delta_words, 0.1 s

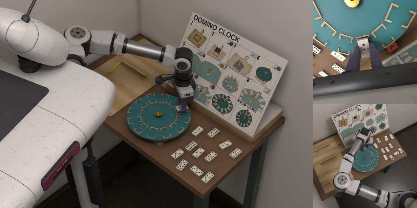R 74 1367 1368, 0 100 0, -28 0 96, 21. Base. Camera 1422, -1 70 71, 100 2 0

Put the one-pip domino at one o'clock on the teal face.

R right 1 down 3 close 21 B500500500
